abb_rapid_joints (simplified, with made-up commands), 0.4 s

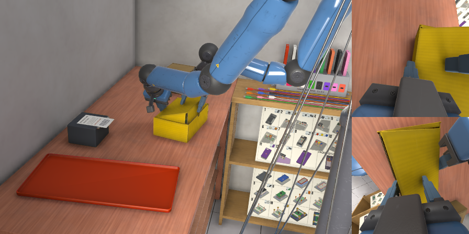R joints -24 10 92 -2 -88 -82, 513 -30 104, 24 7 -97, 93 27 25, 62. L joints -8 26 56 35 -70 -74, 616 19 73, 17 -56 -81, -96 -27 -1, 0. Torso joints 774. Base. Camera -334 1136 725, 56 -71 -43, -77 -64 4
T_ROB_R: MoveAbsJ [-24.1,10.0,92.5,-1.9,-88.4,-82.3], v10, fine, tool0;
T_ROB_R: g_MoveTo 62.3;
T_ROB_L: MoveAbsJ [-8.1,26.4,56.4,34.6,-70.0,-74.5], v10, fine, tool0;
T_ROB_L: g_MoveTo 0.0;
Set_torso [773.9];
Set_base [0.0,0.0,0.0];

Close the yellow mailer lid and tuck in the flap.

T_ROB_R: MoveAbsJ [-24.3,7.5,98.3,-2.0,-91.6,-82.2], v60, fine, tool0;
T_ROB_R: g_MoveTo 70.3;
T_ROB_L: MoveAbsJ [-8.2,26.3,56.5,34.6,-70.2,-74.4], v10, fine, tool0;
T_ROB_L: g_MoveTo 0.2;
Set_base [0.0,-0.2,0.0];
